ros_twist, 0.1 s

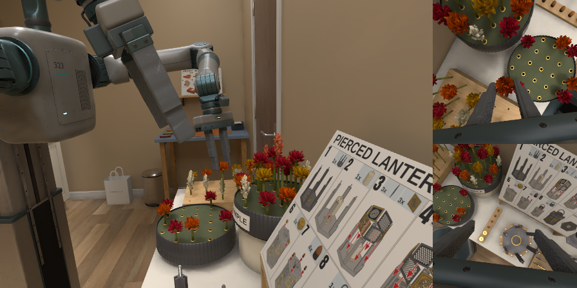R 515 -391 417, 34 16 -93, 43 -90 0, 128. L 562 35 215, 14 -15 -98, -74 -67 0, 38. Base. Camera 613 -780 475, -8 97 -23, 100 7 -5

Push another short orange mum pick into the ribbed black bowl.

right_twist: {linear: {x: 0.000, y: 0.000, z: 0.000}, angular: {x: 0.00, y: 0.00, z: 0.00}}
right_gripper: {position: 0.128}
left_twist: {linear: {x: 0.020, y: -0.193, z: -0.058}, angular: {x: 0.00, y: 0.00, z: 0.00}}
left_gripper: {position: 0.032}
cmd_vel: {linear: {x: 0.000, y: 0.000}, angular: {z: 0.00}}
